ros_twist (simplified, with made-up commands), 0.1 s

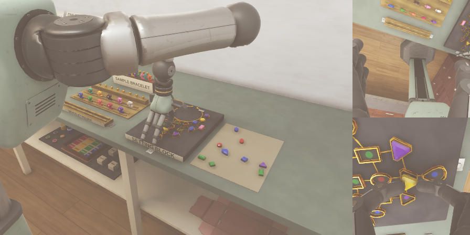R 425 -241 41, -6 1 -100, -97 23 6, 14, tips 0 -18 129, 23 89 139, 0 14 131, -23 95 136. L 541 142 495, 0 0 -100, 0 -100 0, 126, tips 0 76 145, 23 -74 147, 0 -74 147, -23 -74 147. Base. Camera -313 -558 589, 80 29 -53, 33 -94 -1

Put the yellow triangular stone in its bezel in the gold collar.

right_twist: {linear: {x: 0.004, y: -0.001, z: -0.008}, angular: {x: 0.00, y: 0.00, z: -0.03}}
right_gripper: {position: 0.000}
right_thumb: {thumb_x: 0.000, thumb_y: 0.000, thumb_z: 0.000}
right_index: {index_x: 0.000, index_y: 0.000, index_z: 0.000}
right_middle: {middle_x: 0.000, middle_y: 0.000, middle_z: 0.000}
right_ring: {ring_x: 0.000, ring_y: 0.000, ring_z: 0.000}
left_twist: {linear: {x: 0.000, y: 0.000, z: 0.000}, angular: {x: 0.00, y: 0.00, z: 0.00}}
left_gripper: {position: 0.126}
left_thumb: {thumb_x: 0.000, thumb_y: 0.000, thumb_z: 0.000}
left_index: {index_x: 0.000, index_y: 0.000, index_z: 0.000}
left_middle: {middle_x: 0.000, middle_y: 0.000, middle_z: 0.000}
left_ring: {ring_x: 0.000, ring_y: 0.000, ring_z: 0.000}
cmd_vel: {linear: {x: 0.000, y: 0.000}, angular: {z: 0.00}}
